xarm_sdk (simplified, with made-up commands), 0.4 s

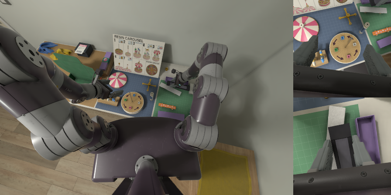R 501 -221 75, 21 38 -90, 96 -27 11, 42. L 331 173 323, 54 -42 -73, -64 -76 -3, 94. Base. Camera 3 -2 889, 42 -1 -91, -2 -100 0
right.set_servo_cartesian([500.6, -220.5, 74.8, 172.9, -25.0, 77.1])
right.set_gripper_position(378)
left.set_servo_cartesian([330.7, 173.5, 322.5, -177.4, -42.8, -41.9])
left.set_gripper_position(850)
base.move(0.0, 0.0, 0.0)

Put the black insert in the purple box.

right.set_servo_cartesian([521.9, -226.4, 74.2, 170.9, -25.9, 78.0])
right.set_gripper_position(363)
left.set_servo_cartesian([330.5, 173.6, 322.5, -177.3, -42.9, -41.9])
base.move(0.0, -0.1, 0.0)
